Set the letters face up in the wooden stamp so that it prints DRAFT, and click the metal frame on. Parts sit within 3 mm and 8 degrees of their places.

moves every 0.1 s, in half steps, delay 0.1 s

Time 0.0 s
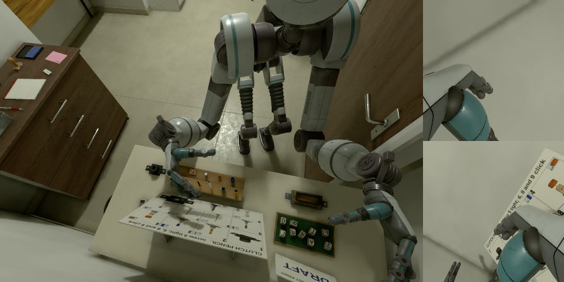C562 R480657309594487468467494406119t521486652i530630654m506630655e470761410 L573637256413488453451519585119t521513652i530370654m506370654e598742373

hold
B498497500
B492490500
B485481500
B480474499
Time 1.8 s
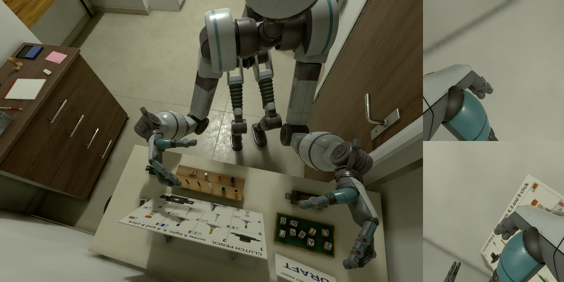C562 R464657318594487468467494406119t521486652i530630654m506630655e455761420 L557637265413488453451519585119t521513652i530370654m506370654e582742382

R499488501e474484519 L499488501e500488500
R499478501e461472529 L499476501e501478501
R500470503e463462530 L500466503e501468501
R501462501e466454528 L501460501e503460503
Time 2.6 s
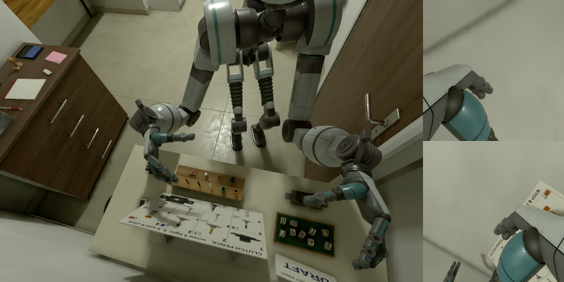C562 R464645318594487468467494406119t521486652i530630654m506630655e443748427 L557625266413487453451519585119t521513652i530370654m506370654e582730382

R500450500499500499500e479448512 L500452500e501452501
R500454500e484450512 L500454500e501454501
R500456500e487452510 L500454500e501454501
R499456501e487452510 L500454500e501454501
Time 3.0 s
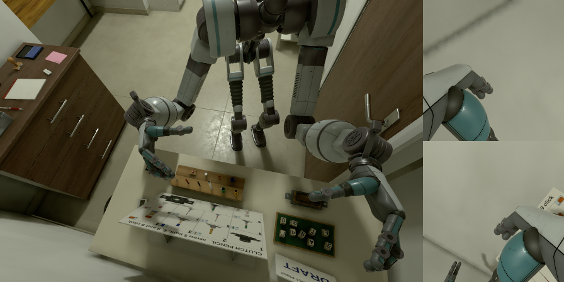C562 R464634318594486468467493406119t521486652i530630654m506630655e437737429 L556615266413488453452520585119t521513652i530370654m506370654e583720382

R500454500e486450508 L500454500e501452501
R500452500e487450507 L500452500e500452503
R500454500e487450507 L500452500e500452503
R499454501e489450508 L500454500e501452504
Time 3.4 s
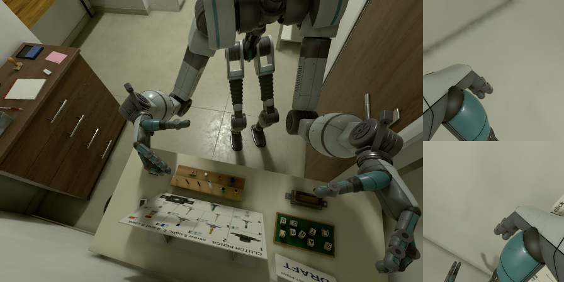C562 R464625318594486468467493406119t521486652i530630654m506630655e435727431 L556605266413488453451520585119t521513652i530370654m506370654e583710382

R500452500e487448507 L500450500e501450504
R500454500499500501500e491450508 L500454500e503450506
R500452500e491448508 L501450501e503450506
R499450501e491448508 L501450501e501448507
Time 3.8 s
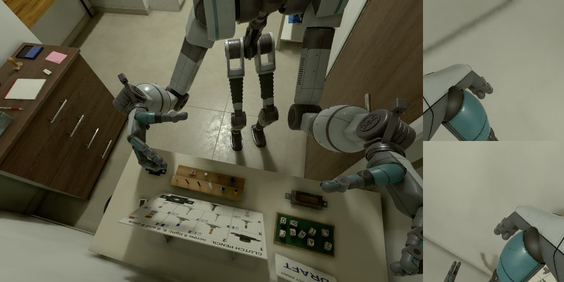C562 R464616318594486469467493406119t521486652i530630654m506630655e432716432 L556595266413488453451520585119t521513652i530370654m506370654e583700383

R501450501e491446508 L500446503499500501500e501446507
R501452501e493446510 L499450501e503446509
R500454500e494446511 L500454500e504448510
R499454501e496448513 L500454500e505446511
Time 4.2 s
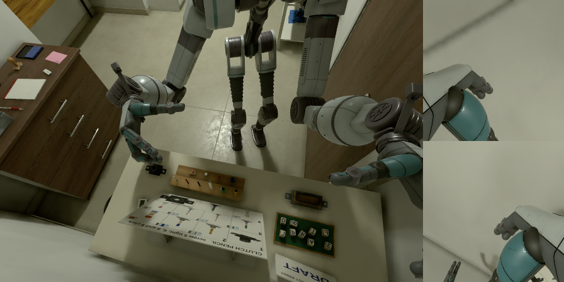C562 R464606319594486469467492406119t521486652i530630654m506630655e431706434 L556585266413487453451520585119t521513652i530370654m506370654e584690384

R499454501e496446513 L501454501e504444513
R500452500e491444514 L500452503e503442514
R500452500e491442514 L499452501e504440516
R500456500e491444517 L500458500e505442517
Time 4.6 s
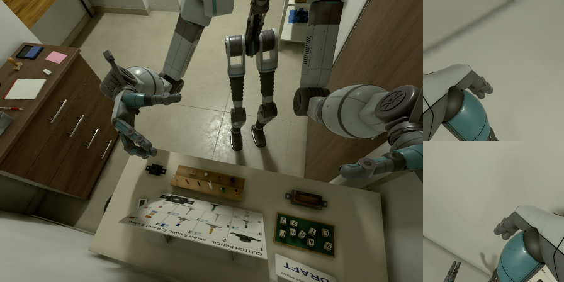C562 R464596319594486469467492406119t521486652i530630654m506630655e430695436 L556575266413487453451520585119t521513652i530370654m506370654e584678386

R500462500e491446520 L500464497e505444520
R500468500e491448522 L500472497e507446524
R501478499e495454524 L500480497501500499500e508450528
R501490499503502500500e488464522 L501494496e505466523
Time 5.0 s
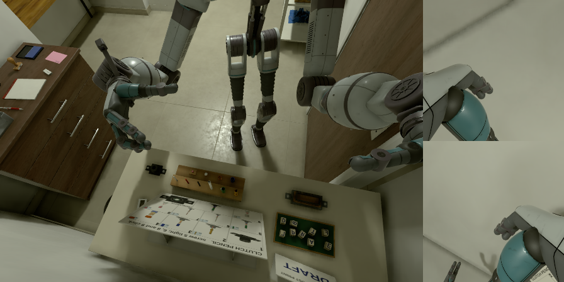C562 R464588319594486469467492406119t521486652i530630654m506630655e428684439 L556567266413487453452520585119t521513652i530370654m506370654e586667390

R500502497e483478520 L501508496503500500500e503486514
R501510496e481490512 L502518493e500504506
R499500496500500500500e489496500 Le500502497
R499494499e496496496
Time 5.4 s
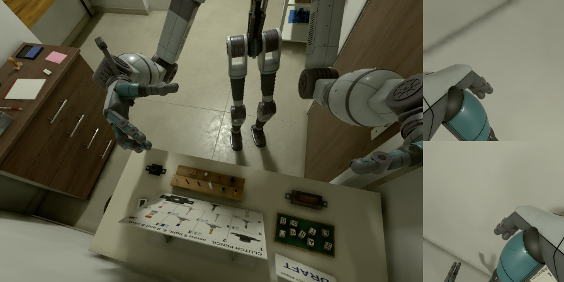C562 R464588318594487468467494406119t521486652i530630654m506630655e426679444 L557569265413487453452518586119t521514652i530370654m506370654e587663394

Re500498497
hold
hold
Ri498500500m500490500
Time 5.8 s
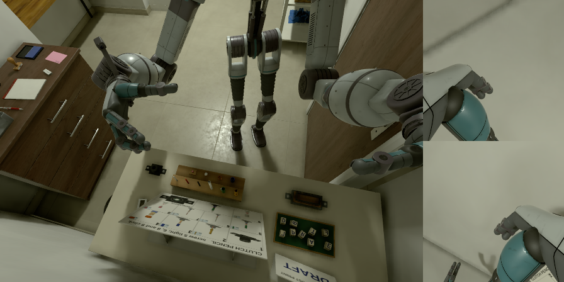C562 R464588318594487468467494406119t521486652i530630654m506630655e425678443 L557568265413487453452519585119t521514652i530370654m506370654e587663394

Ri496500500m500463493
Ri493500499m501436468
Ri494500499m502441450
Rm503467450
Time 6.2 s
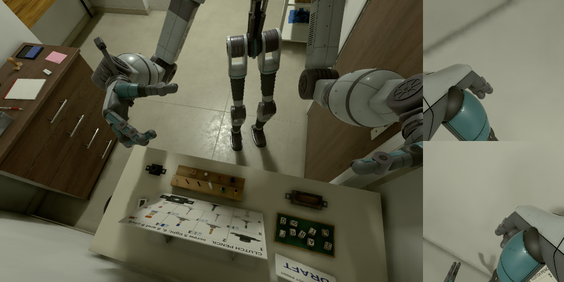C562 R464588318594487468467494406101t521486652i526629653m505588644e425678443 L557568265413487453452519585119t521514652i530370654m506370654e587663394

hold
hold
Rm500499497
hold
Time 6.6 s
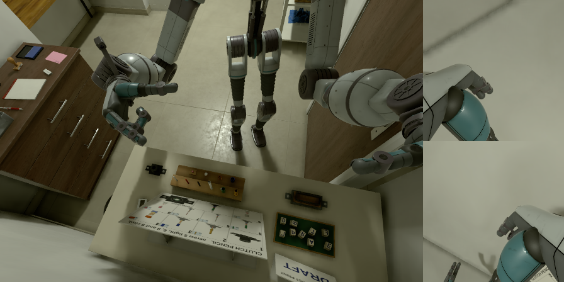C562 R464588318594487468467494406085t521486652i522629653m508555594e425678443 L557568265413487453452519585119t521514652i530370654m506370654e587663394

hold
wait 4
R510500502500498503500t500503501i499489502 L501510513e521512510
R521502502501496507500t500507501i500486502 L504524527e546526525
R532502505501494510500t500509501i500485501 L509544541503498500500e571540542
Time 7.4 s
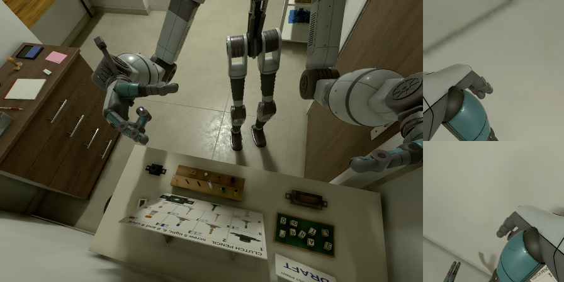C562 R465588318594488469468493406080t522488652i521623654m508554593e425678443 L556569267413487453451519585119t521514652i530370654m506370654e588663394

R539500506501494513500t500510500i500489500 L513550554e585544554
R545504506503492517500t500510500i500490500 L513564565504500501500e601546567
R547510505502490520500t500510500i500490500 L514572572506502500500e612544575
R545514506504488521500t500511500i500489500 L513578577508502500500e617536581
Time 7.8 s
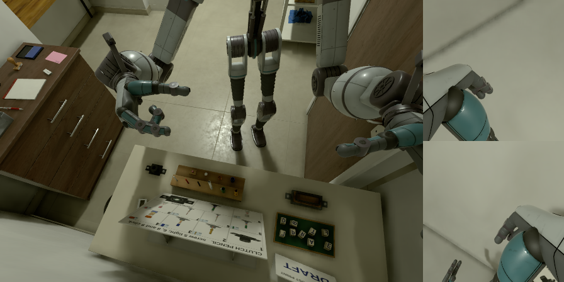C562 R473589319596498473473492404059t522501653i522607654m508554593e422676442 L559581278413488451450516585119t521514652i530370654m506370654e603672405

R544514505504488521500t500511500i500489500 L513578577510502502500e612528584
R541516505504488521500t500511500i500489500 L511578575511502503500e581530586
R540520504504488521500t500511500i501490500 L511578575513504502500e545534590
R537524503504490521500t500511500i501489500 L511580575513504502500e524538594
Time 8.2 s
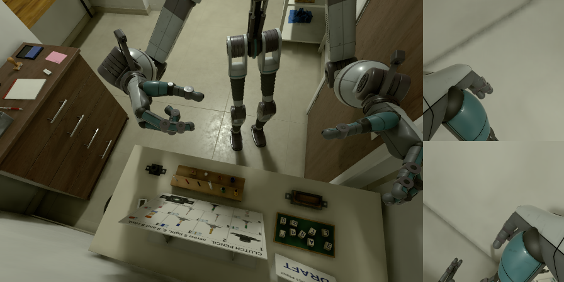C562 R482593321597512481482491402038t522515653i522593655m508554593e416671439 L561597293413491451450509586119t521514652i530370654m506370654e622680422

R535522505504490521500t500510500i501490500 L511576575513502502500e520534595
R538526505504488521500t500510500i500496500 L511582575514500500500
R538526505501488521500t500510500i500497500 L513578574514502500500
R537530503502488523500t500501500i500498500 L513580574516502502500
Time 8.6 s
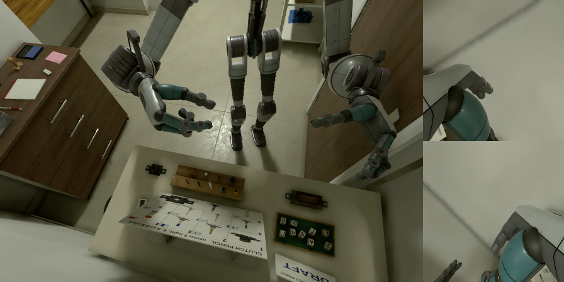C562 R490599322596527489491492401021t522528653i523583655m508554593e411665435 L564612308413495450450501587119t521514652i530370654m506370654e625687442

R535532502504488521500t501509498i502486497m500500497 L513580574516502502500
R534532503504490521500t500501500i500499500m500501500 L511580572516500502500
R534534503502490520500t499503501m500500501 L511580572516500502500
R535536505502490520500t500504500i500499500m501500500 L511580572516502502500e522502604
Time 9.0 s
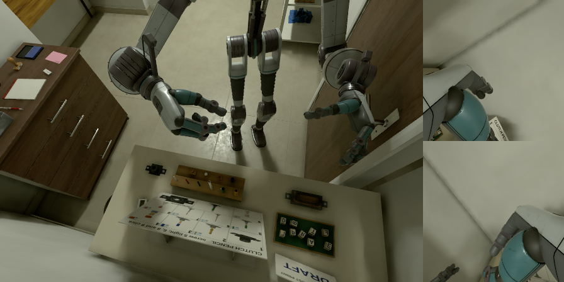C562 R497606323591541497500493400012t522533653i524577654m508554592e407660432 L566629323413499450450491586119t521514652i530370654m506370654e627692462

R537538503504488521500t501516496i502485496m500500496 L511580572516502502500e528494604
R537540503504488521500t500503499i499500500m500500499 L513580571516502502500e525490601
R535540502502490520500t499496501i499508502m500500502 L513582571516500502500e521488602
R534546503502490520500t499492502 L511582572516500502500e521484602
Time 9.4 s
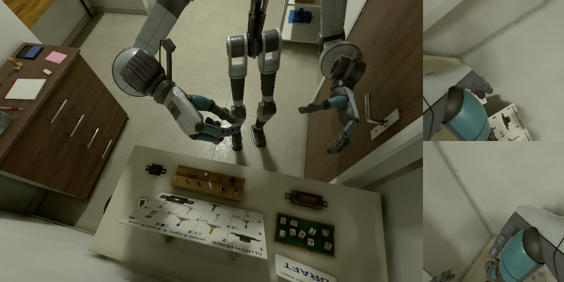C562 R504615324584553505508496400002t522541652i524574653m508554591e405656427 L569645338413503450451481585119t521514652i530370654m506370654e630691483

R534546503502490520500 L511578572516500502500e520478598
R534546503502490520500 L513580571516502502500e520474595
R537550503504490518500 L513582571514502503500e521470594
R537552503503492517500 L512584570514502503500e523466589
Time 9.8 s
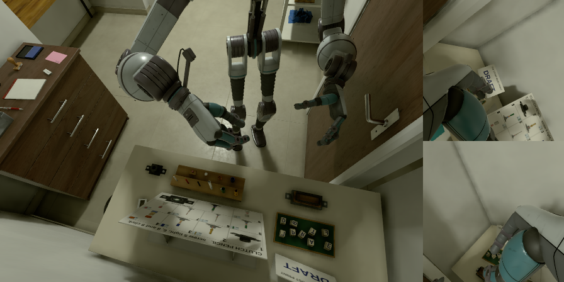C562 R510625325576564512515500401012t521535653i523581655m509554593e405653422 L571662352413507451451471582119t521514652i530370654m506370654e634688504

R537552503503492517500 L512582570513500502500e524462585
R534554503501492516500 L512582570513500502500
R534558503501492516500 L511586572514500500500
R534558503503492514500e521510485 L513582571513500502500
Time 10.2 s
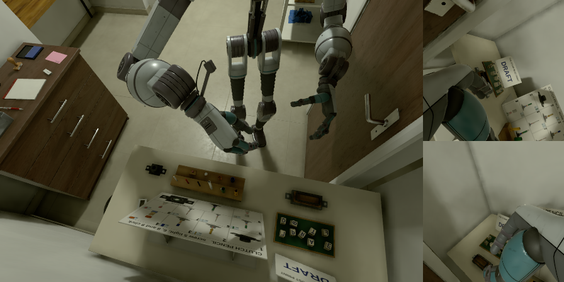C562 R517636326568572517521504402012t521535653i523581655m509554593e407654418 L573678367413510452452463579119t521514652i530370654m506370654e638680522

R534558503503492514500e524512485 L513582571511500500500
R532562505503494514500e523514489 L512584570510502502500
R532562505501494513500e521516490 L512584570510502502500
R532562505500494511500 L512584570510500502500
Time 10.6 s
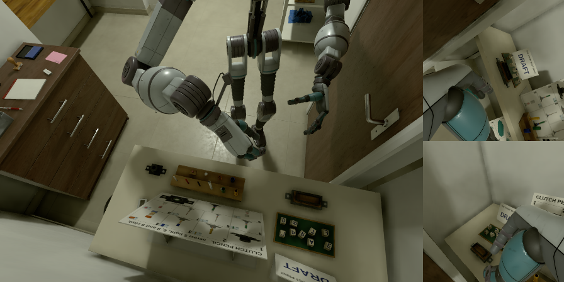C562 R523649327559577522525508404012t521535653i523581655m509554593e412656415 L576695381413513453452456576119t521514652i530370654m506370654e643671535

R531562503501494510500 L512582570508500500500
R527554505501496507500 L509572561
R521544502500498506500 L509560550
R516534502500498506500 L506546535
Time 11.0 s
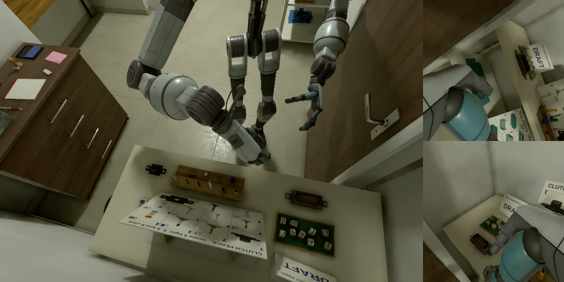C562 R529660327554580525529510405012t521535653i523581655m509554593e416659414 L578711394413514453452453574119t521514652i530370654m506370654e649662542

R510524502 L504532524
R506512500 L501516513
hold
R500500500
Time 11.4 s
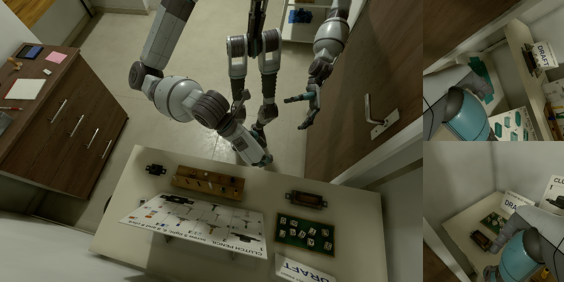C562 R531665328552582525529511405012t521535653i523581655m509554593e417661414 L579716398413514453453453574119t521514652i530370654m506370654e652659543

hold
hold
B503498500
B511493499
B523485498
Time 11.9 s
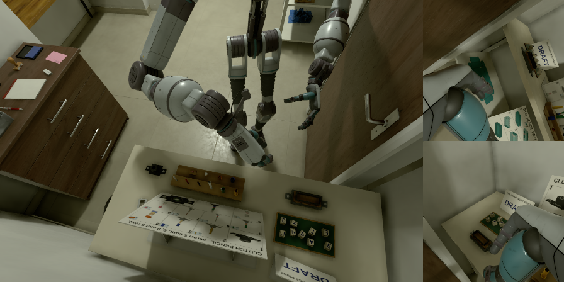C562 R530664327552582525529511405012t521535653i523581655m509554593e417661413 L579716398413514454453453575119t521514652i530370654m506370654e652659543

B534476497
B543470497
B548466497
B548466497
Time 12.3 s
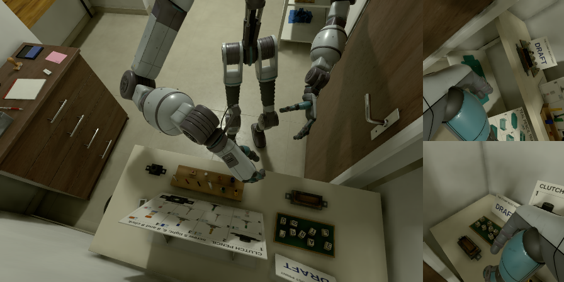C562 R521665312552582524528511405012t521535653i523581655m509554593e410661401 L570716382412514454453453575119t521514652i530370654m506370654e646659530

B545468497
B538474497
B529480498
B517489498
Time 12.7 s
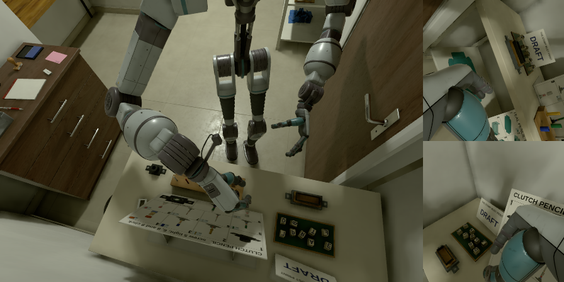C562 R509665293553581525527511404012t521535653i523581655m509554593e399661383 L559716363412515455454453575119t521514652i530370654m506370654e636659509

hold
hold
hold
hold
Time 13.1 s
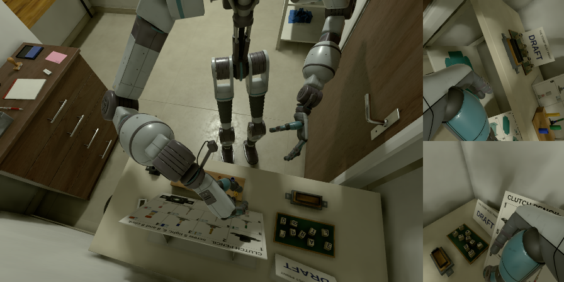C562 R508665291553582524527511404012t521535653i523581655m509554593e396661378 L558716360412515455454453575119t521514652i530370654m506370654e634659504

hold
hold
hold
hold
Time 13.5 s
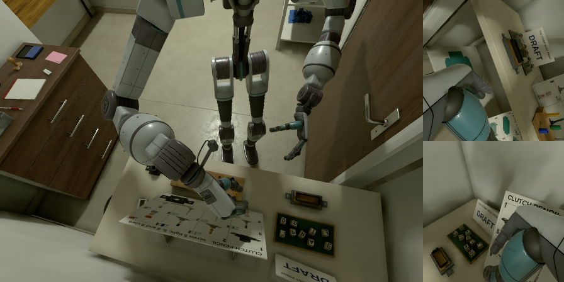C562 R508665290553582524527511404012t521535653i523581655m509554593e397661379 L557716360412515455454453575119t521514652i530370654m506370654e634659504

hold
hold
hold
hold
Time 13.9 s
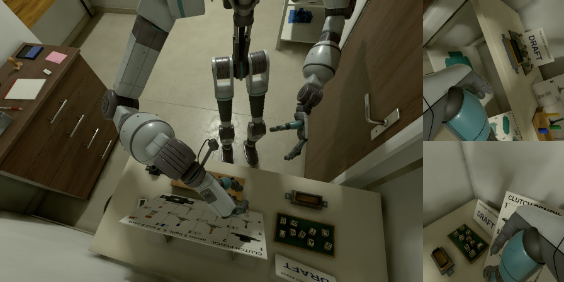C562 R508665290552582524527511404012t521535653i523581655m509554593e397661378 L558716360412515455454453575119t521514652i530370654m506370654e634659504

R503498500501502499500
R507496502503502494500
R511496503504504493500e500500500
R514496503507506490500e499498499
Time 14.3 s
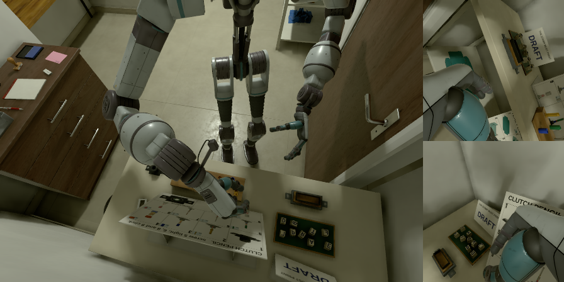C562 R509664291555580525526511404012t521535653i523581655m509554593e397661379 L558716360412515455454453575119t521514652i530370654m506370654e634659504

R518494502510508487500e499498499
R523492503513508485500e503502500
R527488505514510483500e503502500
R528488506514512480500e503502500
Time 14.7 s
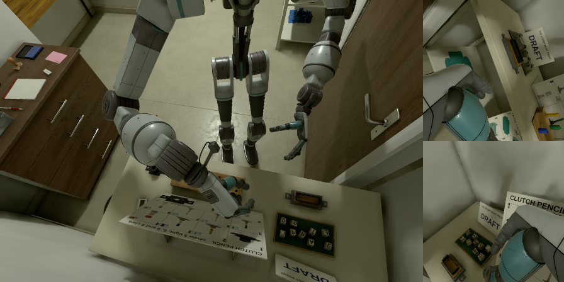C562 R513662291563573527522516404012t521535653i523581655m509554593e397661378 L558716360412515455454453575119t521514652i530370654m506370654e634659504

R531486506517514478500e501502501
R532484505522514476500e503502500
R535480505524516474500e504502499
R535482505527516471500e503504500
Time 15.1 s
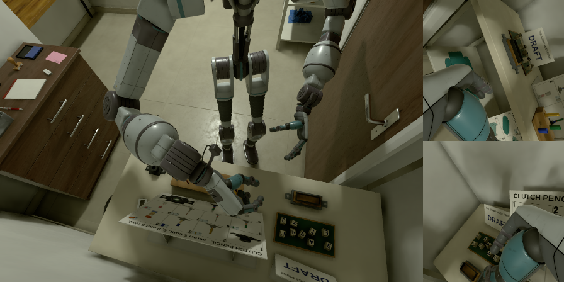C562 R520659292576559529517526405012t521535653i523581655m509554593e397661378 L558716360412515455454453575119t521514652i530370654m506370654e634659504

R537480506529518469500e503506503
R537474503533518468500e504504501
R537472503537520467500e506502500
R535474502539520465500e504504501
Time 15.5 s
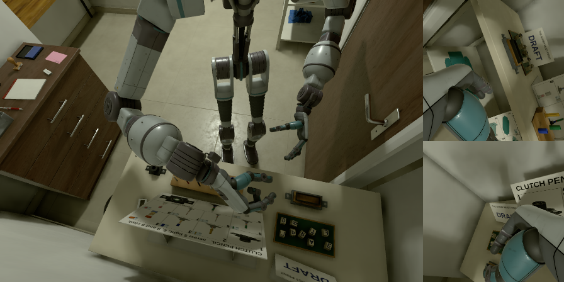C562 R529653293589535529512543411012t521535653i523581655m509554593e398662378 L558716360412515455454453575119t521514652i530370654m506370654e634659504

R534474501542520463500e504506501
R533472499546520461500e506504500
R531472498550518463500e507504499
R528470495552518461500e507504499
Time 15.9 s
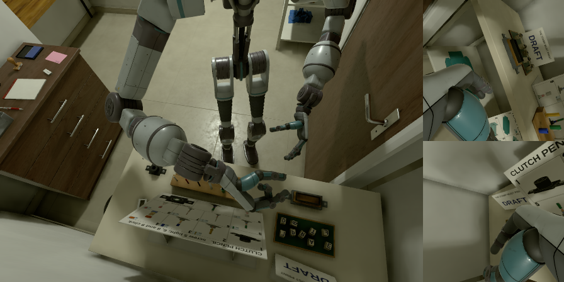C562 R536646293598502521515565425012t521535653i523581655m509554593e399663378 L558716360412515455454453575119t521514652i530370654m506370654e634659504

R527474493556518460500e506504500
R523478492560518459500e506506500
R521478490563518459500e506504500
R519484490566516459500e506506500
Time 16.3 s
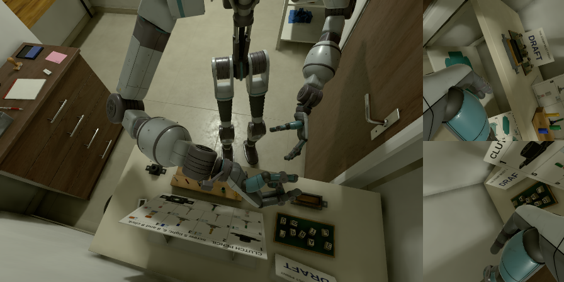C562 R541639291595470503528584453012t521535653i523581655m509554593e401663377 L558716360412515455454453575119t521514652i530370654m506370654e634659504

R516482488566516459500e506504500
R513492485569514459500e506504500
R510494485571512456500e506504500
R510500485573510455500e506504500
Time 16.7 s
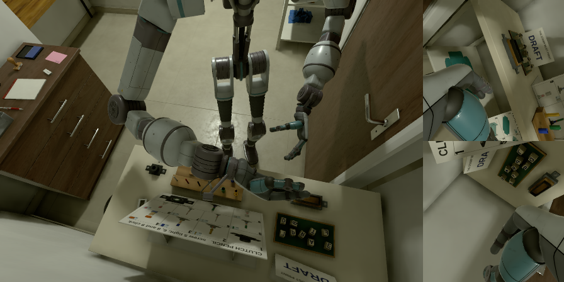C562 R544636286582449473550586490012t521535653i523581655m509554593e402664377 L558716360412515455454453575119t521514652i530370654m506370654e634659504

R509506486574510456500e506506500
R507510485574510456500e507506499
R506516486576508455500e506506500
R507518487576506455500
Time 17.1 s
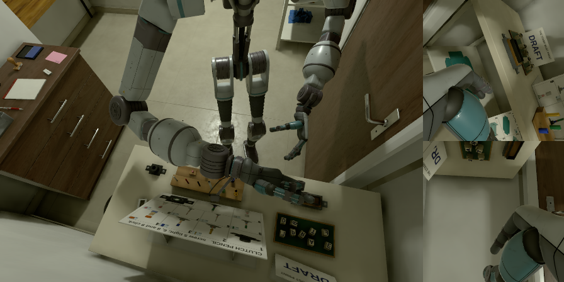C562 R544637282561449440575561524012t521535653i523581655m509554593e403665377 L558716360412515455454453575119t521514652i530370654m506370654e634659504

R507522490577504453500
R509526492577504453500
R507530493577504453500
R509528494574502453500
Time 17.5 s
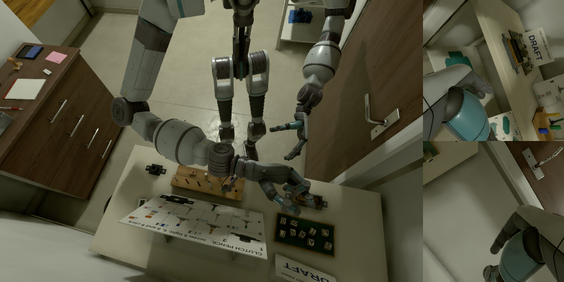C562 R545643279545471415589514542012t521535653i523581655m509554593e405666377 L558716360412515455454453575119t521514652i530370654m506370654e634659504

R509534497574502453500
R508534500572502453500e513512507
R508532500569504453500e510508504
R511536503570504452500e511510506
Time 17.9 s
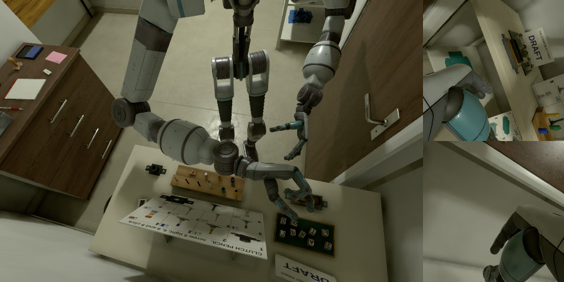C562 R546651278539504408586464535012t521535653i523581655m509554593e406667376 L558716360412515455454453575119t521514652i530370654m506370654e634659504

R510536504569504453500e508508503
R508534506566504453500e507506502
R508534506563506453500e507506502
R508532506559506454500e507504502
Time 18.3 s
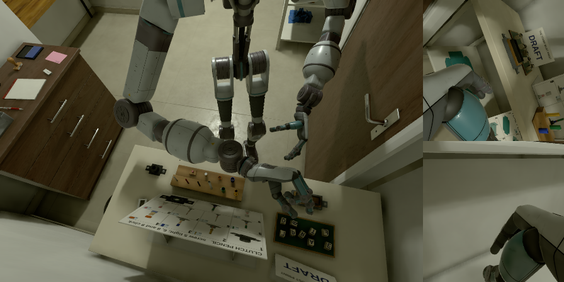C562 R549659279542533416568427505012t521535653i523581655m509554593e407668377 L558716360412515455454453575119t521514652i530370654m506370654e634659504

R508532506557506456500e506504500
R506532506556508457500e506506500
R506532506553508457500e506506500
R503528506547510460500e506504500
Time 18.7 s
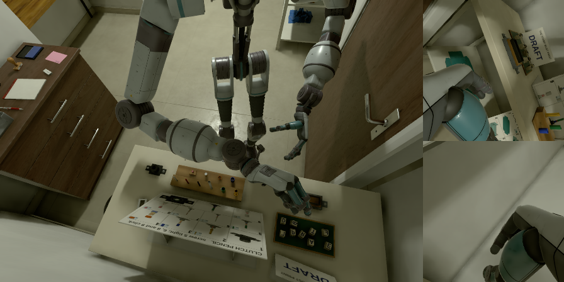C562 R550666280552550431542414470012t521535653i523581655m509554593e409669377 L558716360412515455454453575119t521514652i530370654m506370654e634659504

R501526504546510461500e506502500
R501528504543510464500e506502500
R500526503542510465500e504502499
R500524503539512468500e504502499
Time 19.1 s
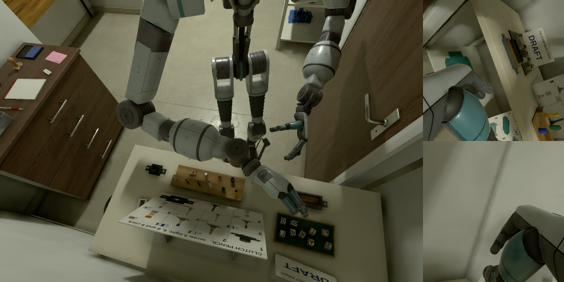C562 R551672282562554444516421441012t521535653i523581655m509554593e410670377 L558716360412515455454453575119t521514652i530370654m506370654e634659504

R499524504536512471500e504502499
R500522503532512472500e504502499
R497522503529510475500e504502499
R497520503526510478500e504502499
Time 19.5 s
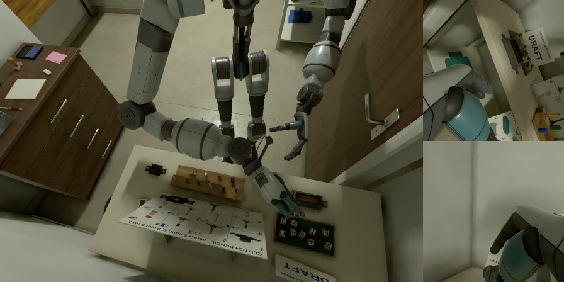C562 R551677283570553452495436423012t521535653i523581655m509554593e411670377 L558716360412515455454453575119t521514652i530370654m506370654e634659504

R497518503524510479500e501500499
R499516501522510482500e503500497
R497514500517508483500e501500499
R499512501514506486500e501500499
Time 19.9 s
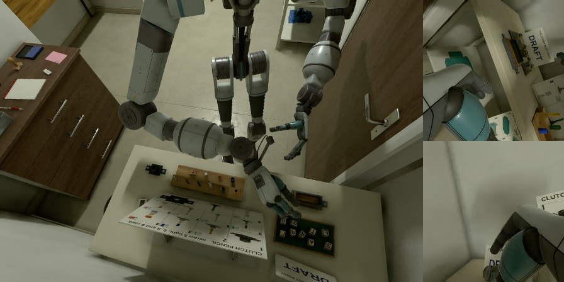C562 R551680283574550455481451415012t521535653i523581655m509554593e411670377 L558716360412515455454453575119t521514652i530370654m506370654e634659504

R497510503512506489500
R499508501510504493500e501500499
R499506501507504496500e500500497
R499504499504502496500
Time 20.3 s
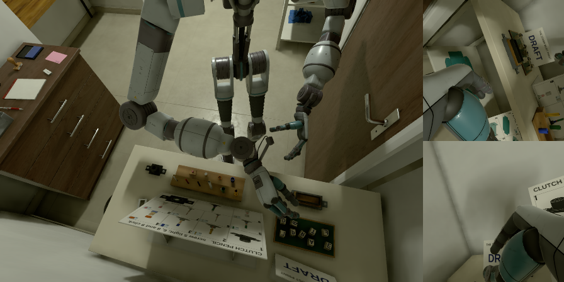C562 R551682284577548457475460412012t521535653i523581655m509554593e412671377 L558716360412515455454453575119t521514652i530370654m506370654e634659504

R500502500
hold
hold
hold
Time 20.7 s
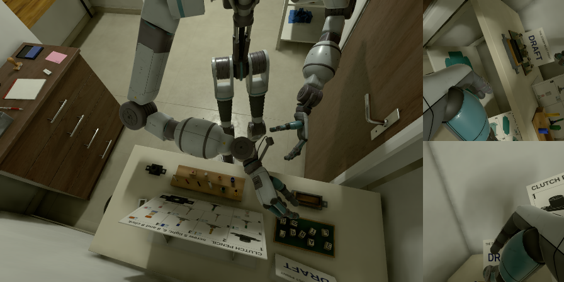C562 R550682284577547457474461411012t521535653i523581655m509554593e412671377 L558716360412515455454453575119t521514652i530370654m506370654e634659504

R507510496501502501500
R516518490503504503500
R523526486508508506500e533508482
R523528483514514509500e540506475
R523528483521518510500e550508471
